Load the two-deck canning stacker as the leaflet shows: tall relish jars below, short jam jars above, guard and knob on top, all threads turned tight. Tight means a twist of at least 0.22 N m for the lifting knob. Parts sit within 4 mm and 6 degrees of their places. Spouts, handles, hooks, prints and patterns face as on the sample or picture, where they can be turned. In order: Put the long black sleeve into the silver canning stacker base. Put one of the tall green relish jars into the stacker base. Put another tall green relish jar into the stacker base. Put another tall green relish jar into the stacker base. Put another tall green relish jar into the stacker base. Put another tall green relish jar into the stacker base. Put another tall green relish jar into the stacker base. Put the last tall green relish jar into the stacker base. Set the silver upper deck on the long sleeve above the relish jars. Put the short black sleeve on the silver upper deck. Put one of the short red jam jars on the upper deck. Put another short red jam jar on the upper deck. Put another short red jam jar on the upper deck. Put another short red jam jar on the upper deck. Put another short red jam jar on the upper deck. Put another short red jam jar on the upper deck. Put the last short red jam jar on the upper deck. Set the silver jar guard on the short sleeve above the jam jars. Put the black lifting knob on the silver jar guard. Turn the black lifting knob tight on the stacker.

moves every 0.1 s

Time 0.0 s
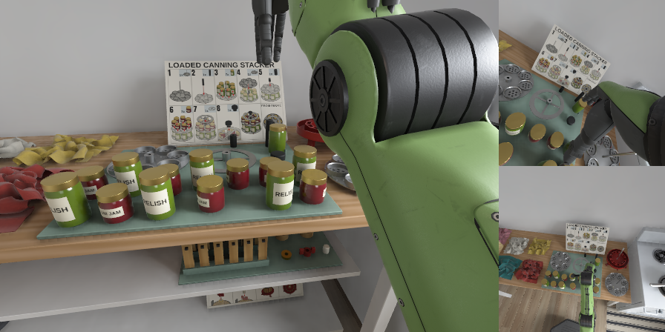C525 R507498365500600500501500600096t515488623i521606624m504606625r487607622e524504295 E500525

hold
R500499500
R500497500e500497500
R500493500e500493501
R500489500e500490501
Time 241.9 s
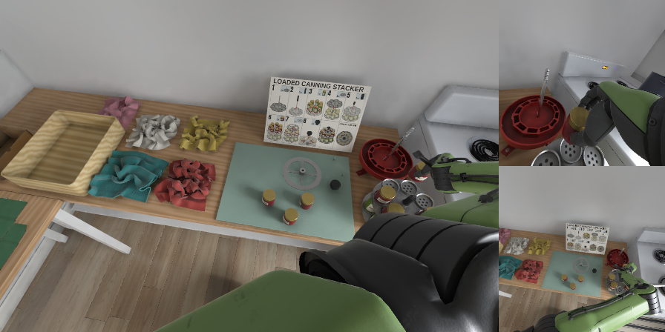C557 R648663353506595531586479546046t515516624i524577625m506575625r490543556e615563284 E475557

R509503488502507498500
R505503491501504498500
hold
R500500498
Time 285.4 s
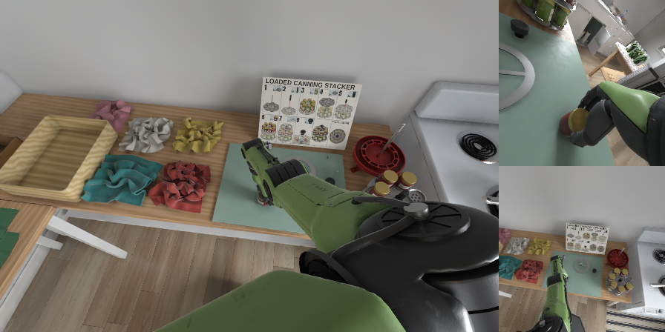C557 R515705351484599501563511424046t515515625i523577626m506577626r490540566e520611313 E475557

Rt500507499i500498499m500497499r500500499
Rt501514498i500495499m500495498r500500497
Rt501519497i499492499m500492498
Rt501517497i499492499r500500497
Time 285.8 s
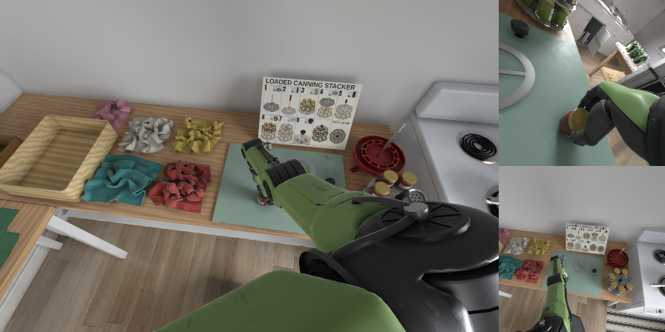C557 R515705351484599501563511424044t515517624i524576625m506576625r490540563e520611313 E475557

Rt501517497i499490499m500490498r500500497
Rt501517497
Rr500500497
Rr500501497
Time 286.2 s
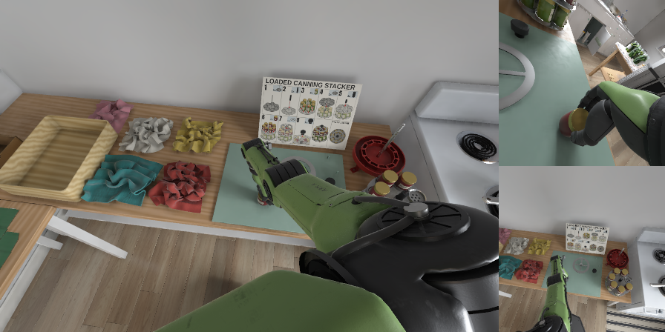C557 R515705351484599501563511424043t515517624i524575625m507575625r490540560e520611313 E475557

R500499500
R500497500r500501497
R500492500500499500500
R500486500500498500500
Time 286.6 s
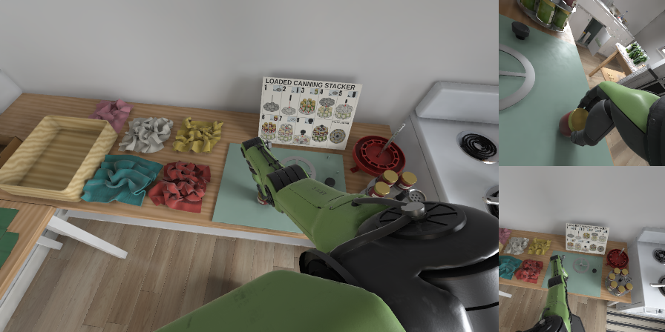C557 R515703351484599501564511424043t515517624i524575626m507575625r490542557e521613310 E475557

R507480502500496501500r500501499
R518475509500492501500
R531476517501489502500
R541482523501486502500
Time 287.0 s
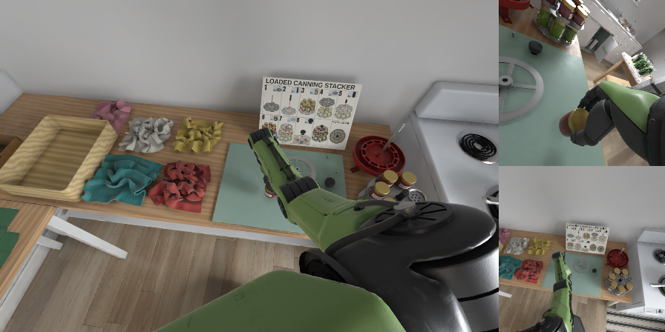C557 R524693356482598500573513433043t515517624i524575626m507575625r490543556e529618306 E475557

R546487526501484502500
R548487528501483502500
R548486528502483502500
R548485527502483502500
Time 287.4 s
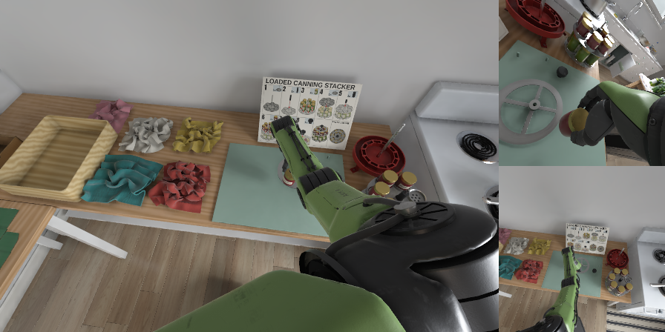C557 R543688367479598497586517452043t515517624i524575626m507575625r490543556e540615310 E475557

R547483526502482501500
R547481527502481501500
R546480526501481500500
R545478525501481500500
